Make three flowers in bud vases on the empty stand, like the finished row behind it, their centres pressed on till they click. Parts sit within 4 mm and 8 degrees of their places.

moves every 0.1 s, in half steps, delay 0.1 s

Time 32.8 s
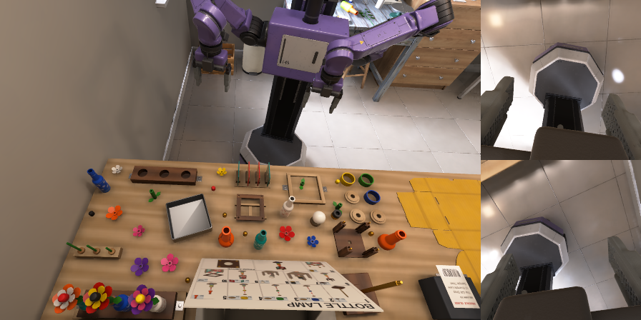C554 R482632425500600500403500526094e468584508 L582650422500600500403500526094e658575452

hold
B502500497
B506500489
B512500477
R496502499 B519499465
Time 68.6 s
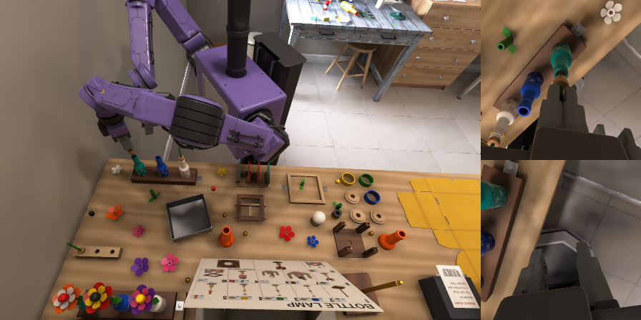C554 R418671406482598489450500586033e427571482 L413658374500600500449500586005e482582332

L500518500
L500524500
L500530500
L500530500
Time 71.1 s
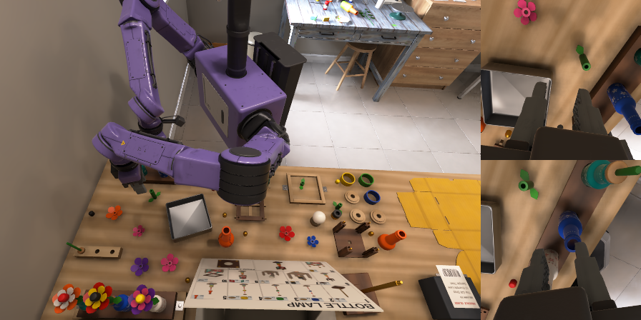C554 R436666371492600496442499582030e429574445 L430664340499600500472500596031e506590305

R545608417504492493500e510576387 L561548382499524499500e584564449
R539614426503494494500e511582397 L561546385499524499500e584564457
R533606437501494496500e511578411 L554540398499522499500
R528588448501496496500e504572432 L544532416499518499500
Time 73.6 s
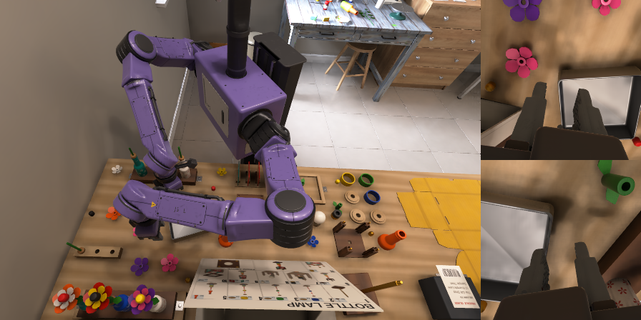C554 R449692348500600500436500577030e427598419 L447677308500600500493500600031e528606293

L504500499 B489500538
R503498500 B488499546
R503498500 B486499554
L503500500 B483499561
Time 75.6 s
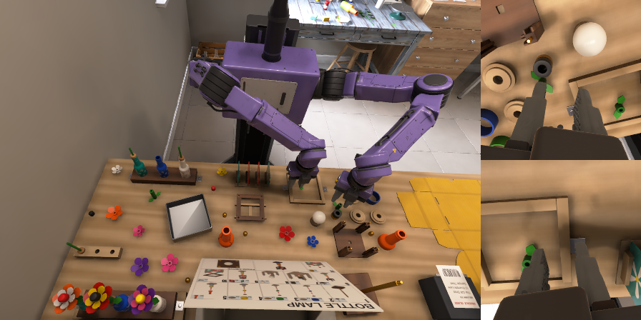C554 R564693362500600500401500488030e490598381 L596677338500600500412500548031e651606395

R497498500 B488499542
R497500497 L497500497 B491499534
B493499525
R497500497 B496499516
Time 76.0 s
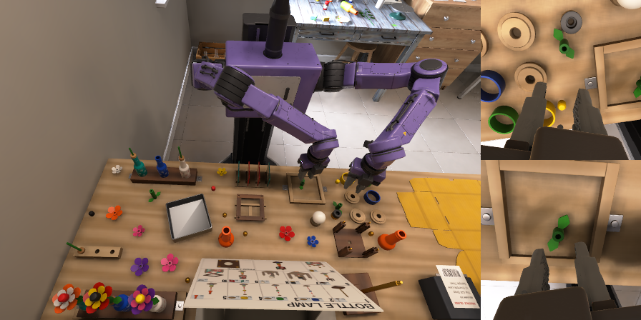C554 R574692370500600500403500477030e500598381 L608676351500600500408500538031e657606415

L497500497
hold
hold
hold
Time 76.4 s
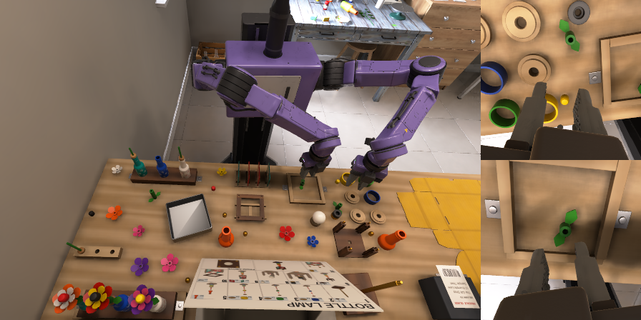C554 R575692371500600500403500475030e502598381 L610677352500600500407500537031e658606419

hold
L500502500 B500500500
L494518491
R499502499 L489538480
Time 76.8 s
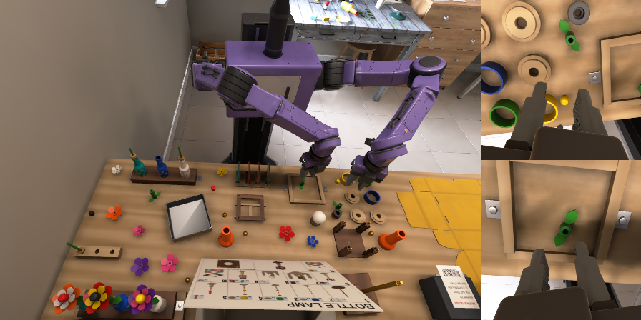C554 R575692371500600500403500475030e502598381 L610677352500600500407500536031e658606419

R497510497 L481566466
R497518494 L475586457
R494528491 L475588457
R495534489 L478580463e475526446
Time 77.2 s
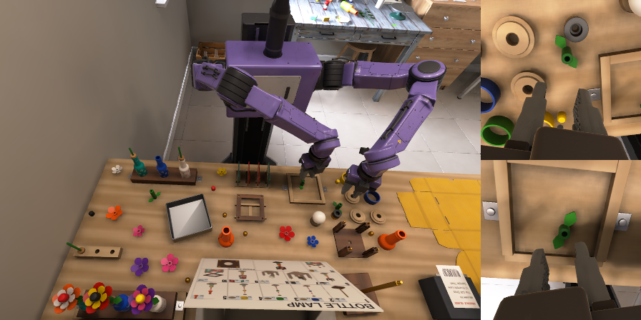C554 R575694371500600500403500475030e502599381 L607686348500600500407500536031e655606413

R495538489 L483564474
R494538491 L492554486
R497540494 L497552494
R497538497 L499554499
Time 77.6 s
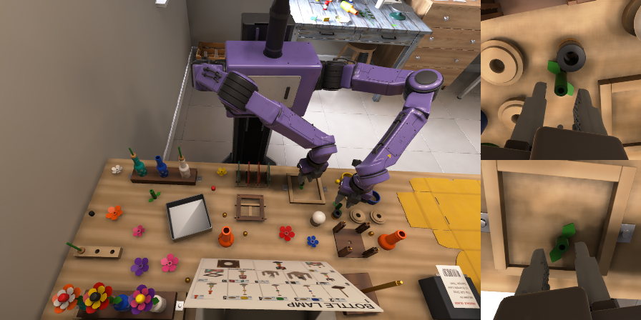C554 R574699369500600500403500475030e503601380 L605695344500600500407500536031e652610406

R499532499 L500546500
R500522500 L500534500
L500518500
hold
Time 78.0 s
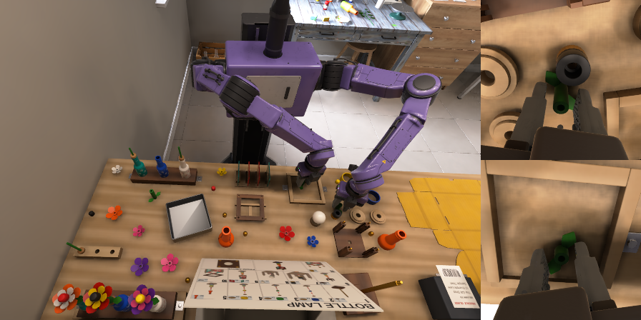C554 R574704369500600500403500475030e504604380 L605703343500600500407500537031e651612404

hold
R499500499500500500480 L500500500500500500479
hold
hold
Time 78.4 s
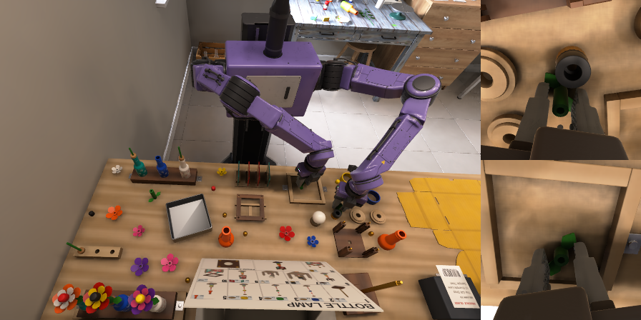C554 R574705369500600500403500475015e504604380 L605704343500600500407500537014e651612404

hold
R500498500 L500496500
R500486500500500500496e493496498 L500482500500500500496
R499470499500500500505e486488500 L500464500500500500505
R485450484e469476497 L499438501
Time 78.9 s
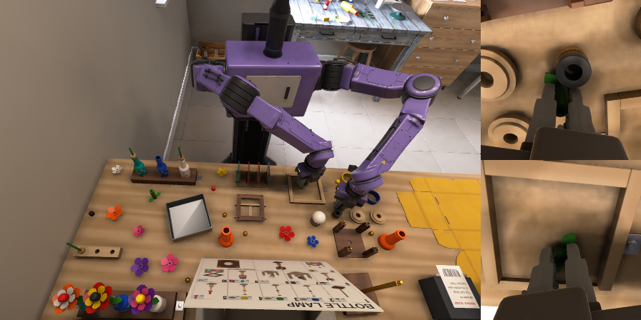C554 R574704369500600500403500475014e504604379 L605703343500600500407500537014e651612404

R465432467500502500500e451466495 L496420504500502500500
R446420447500504500500e434460492 L476416521500510500500
R432414433 L451420539500520500500
R423412424500504500500 L428424558500530500500
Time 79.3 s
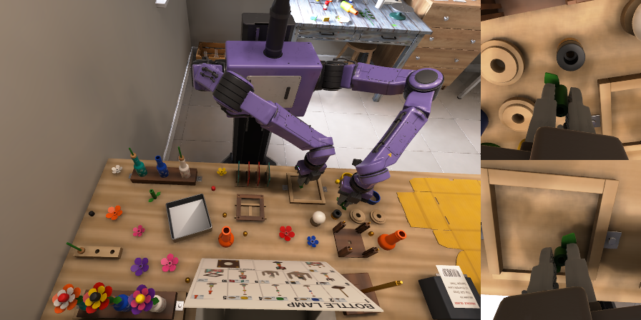C554 R570696365500600500403500476014e498600379 L605693344500600500407500537014e652609407

R421410421500506500500 L414424572501536499500e494464514
R419410420 L407422579501540499500
R419410420500506500500 L405422583501542499500
R418410418e428480503 L404422585501542501500
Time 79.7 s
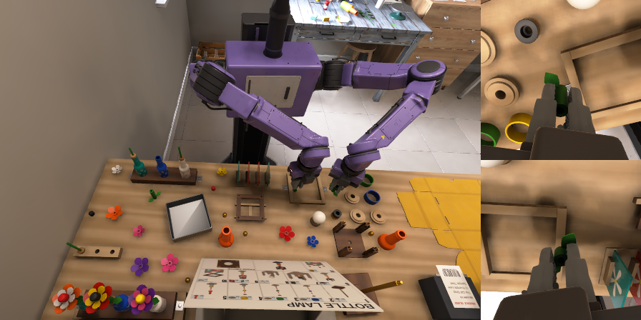C554 R559682354500600500402500478014e486594378 L593681353500600499415500552014e651603409

R419412420501506501500e435484505 L403422586501542501500
R429422427e446490505 L401420585501544501500
R441436443e463490505 L401420585501544499500
R462458461499502501500e476494504 L401420585501544499500
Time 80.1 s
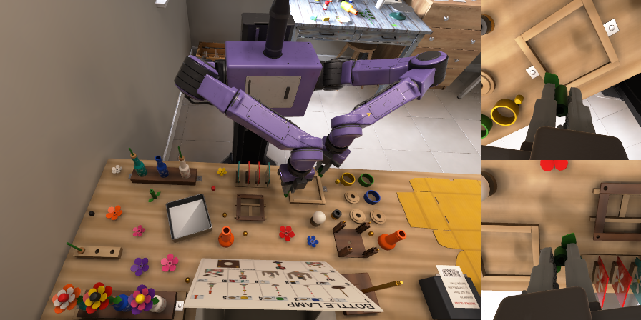C554 R547669341500600500402500481014e475591379 L579669366500600499428500570014e648596410

L403420586503542500500
L401420585501542501500
L404422582501542501500
L414432575501538501500e448458495
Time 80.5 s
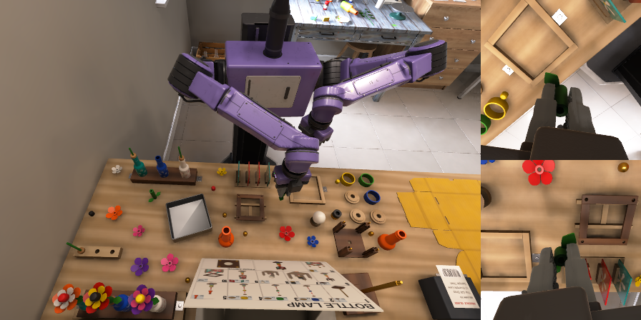C554 R542664337500600500402500482014e472590379 L564657378501600499445501584014e640587410

L428444561501530501500
L451462542501520501500
R500500500
hold
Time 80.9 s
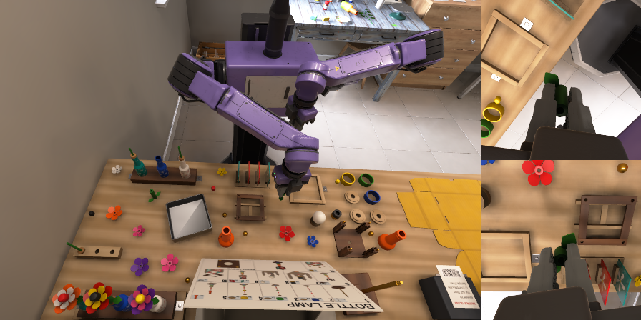C554 R542664337500600500402500482014e472590379 L552648389500600499461501592014e633581410

hold
hold
hold
B501500498
B502500492
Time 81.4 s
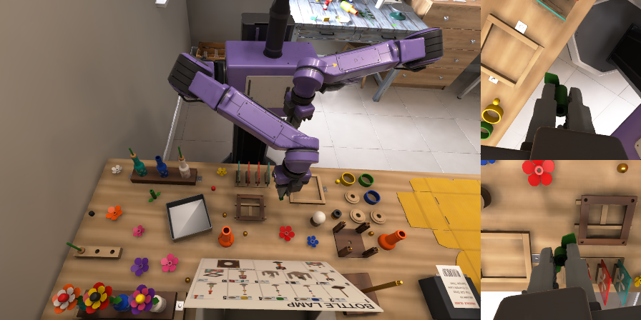C554 R542664337500600500402500482014e472590380 L551647390500600500463500593014e632580410

B505500483
B507500473
B510500464
R496500499 B512500455
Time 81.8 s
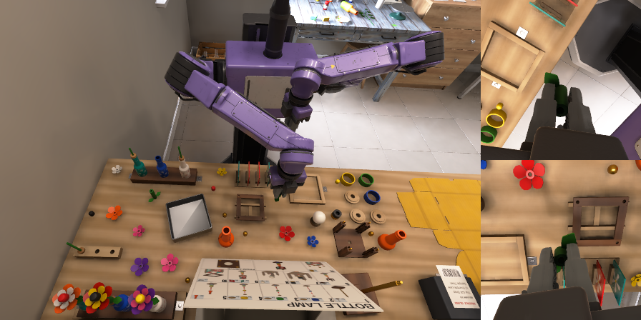C554 R537664335500600499401500486014e469590380 L548647388500600500466500594014e630580404

B515499447
B517499440
L497500500 B518499434
B520499429
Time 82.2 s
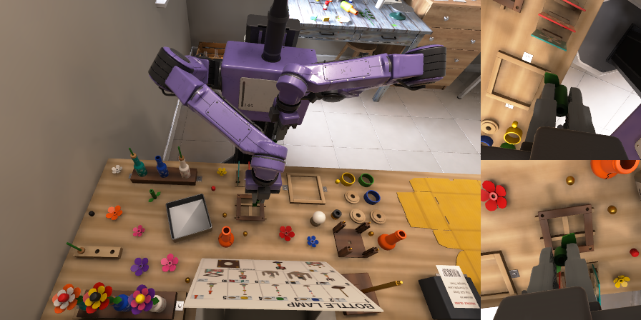C554 R521664331500600500400500498014e458590385 L539647381500600500478500598014e620580385

L497500500500502500500 B521498423
R499500501 B523498418
R497500500501502499500 B523498415
B524498415
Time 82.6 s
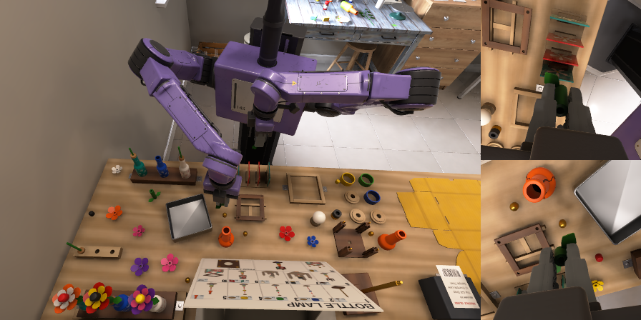C554 R490664328500600500402500522014e443590395 L519647373500600500502500600014e601580359

B524498413
R499500501500500500500 B524498413
R499500501 B524498413
B523498416
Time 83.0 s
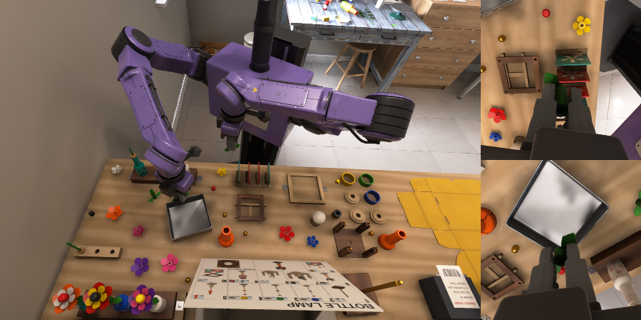C554 R462664331500600500410500543014e428590409 L500647369500600500524500597014e574580336

B523498419
B521498423
B520498428
B518498434
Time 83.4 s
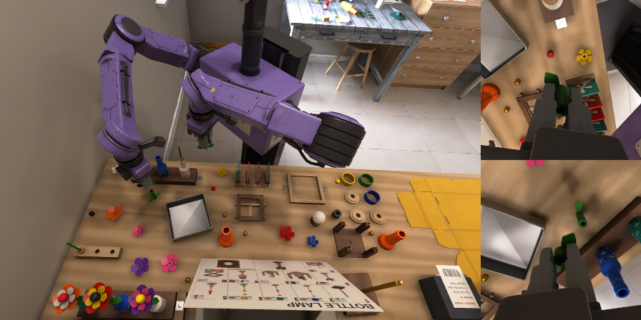C554 R429664344500600500424500565014e419590426 L476647371500600500549500587014e543580321

R503498500 B517499441
B514499448
B512499456
B509499463
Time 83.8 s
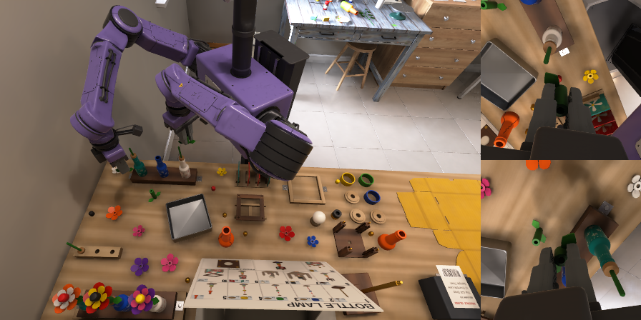C554 R412664356500600500435500576014e414590439 L463647374500600500562500579014e519580314

B507499473
R501500499 L503500500 B505499482
R503500497 L504500499500498500500
hold
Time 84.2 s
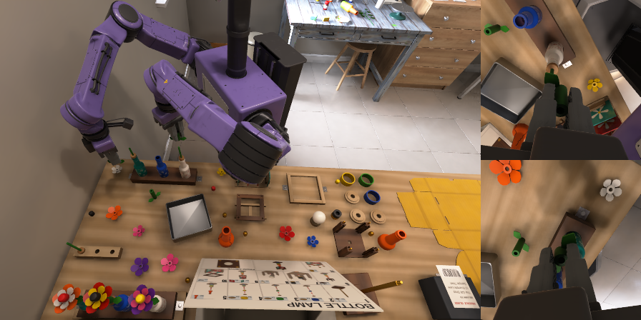C554 R403664364500600500443500582014e413590445 L455647378500600500569500572014e507580313

hold
hold
hold
hold
